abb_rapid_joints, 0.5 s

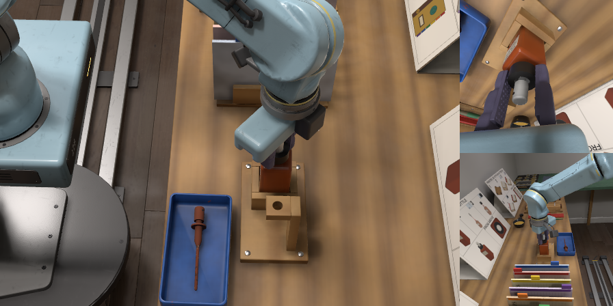R joints 27 25 5 95 -22 71 -1, 527 -199 115, 0 0 -100, 64 77 0, 29. Torso joints 393. Camera 478 -727 866, -2 56 -83, 100 3 0
MoveAbsJ [26.8,25.3,5.2,94.5,-22.2,71.0,-0.5], vmax, fine, tool0;
g_MoveTo 28.6;
Set_torso [392.6];

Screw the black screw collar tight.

MoveAbsJ [17.4,26.5,-9.7,92.8,-15.1,71.4,52.7], vmax, fine, tool0;
g_MoveTo 0.0;
